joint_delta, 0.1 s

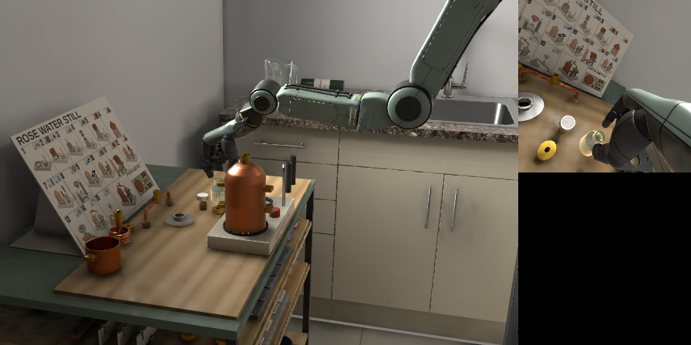R joints 3 16 79 -13 -57 21, 707 -55 943, 5 -2 -100, 94 -35 5, 21, tips 19 28 148, 20 85 150, 8 52 89, -13 48 79. Torso joints 838. Base. Camera 222 1445 1504, 23 -91 -33, -97 -24 1

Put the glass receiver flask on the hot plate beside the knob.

R500500483497517506501t500500501i500500500m500500500r500500500 B500500500
